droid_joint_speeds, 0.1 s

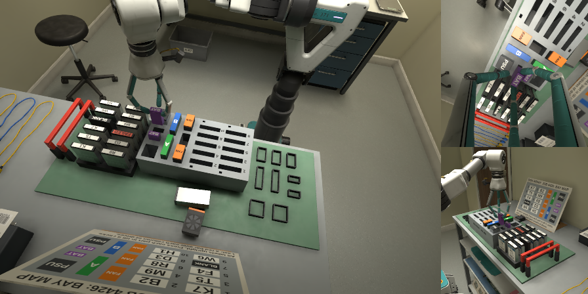R joints 114 86 -94 121 101 -104 37, 426 -464 1008, -2 1 -100, 100 -1 -2, 32, tips 0 -20 198, 22 10 199, -22 10 199. Torso joints 311. Base. Camera 870 -250 1538, -56 -1 -83, -16 98 10

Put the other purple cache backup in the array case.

[0.00, 0.00, 0.00, 0.00, 0.00, 0.00, 0.00, 0.90, 0.000, 0.000, 0.000, 0.000, 0.000, 0.000, 0.000, 0.000, 0.000, 0.000, 0.000, 0.000, 0.00]
